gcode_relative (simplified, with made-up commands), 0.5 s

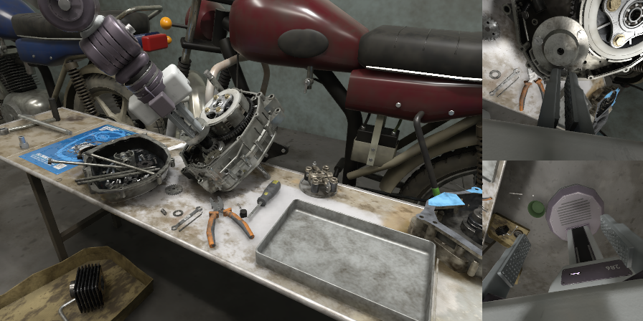R 306 43 493, 0 0 -100, 0 -100 0, 104. L 372 610 152, 59 10 -80, 80 -12 58, 8. Camera 288 14 406, 25 85 -47, 96 -29 0

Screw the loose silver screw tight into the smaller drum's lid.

T2 G91 G1 X5.1 Y3.0 Z3.1 A-30.0 B6.2 C41.3 S6.7
